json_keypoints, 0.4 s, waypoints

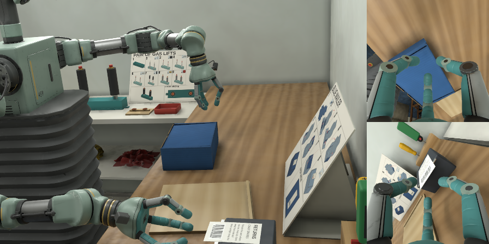R 628 -520 82, 98 -9 -17, -17 1 -99, 47, tips 0 -31 147, 27 16 147, -27 16 147. L 624 181 160, 15 0 -99, 99 0 15, 36, tips 0 26 147, 23 -13 146, -22 -13 147. Base. Camera 791 -1328 583, -17 94 -30, 99 14 -9
{"right": {"points": [510.5, -509.5, 102.5, 633.9, -520.5, 114.7, 622.5, -519.6, 49.1], "thumb": [0.0, -31.4, 146.6], "index": [26.9, 15.6, 146.7], "middle": [-27.2, 15.6, 146.7]}, "left": {"points": [605.7, 180.4, 278.2, 652.1, 180.7, 164.0, 596.4, 180.5, 155.3], "thumb": [0.0, 26.4, 146.6], "index": [22.8, -13.2, 146.5], "middle": [-22.5, -12.8, 146.8]}, "base": [0.0, 0.0, 0.000]}

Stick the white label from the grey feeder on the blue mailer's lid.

{"right": {"points": [551.7, -512.3, 97.1, 673.9, -523.1, 102.0, 665.1, -522.4, 51.1], "thumb": [0.0, -23.4, 146.5], "index": [20.2, 11.6, 146.7], "middle": [-19.6, 11.1, 146.8]}, "left": {"points": [605.9, 180.3, 278.1, 652.3, 180.7, 163.9, 596.6, 180.5, 155.2], "thumb": [0.0, 26.1, 146.8], "index": [23.1, -13.7, 146.9], "middle": [-22.9, -13.2, 147.2]}, "base": [0.0, 0.1, 0.000]}
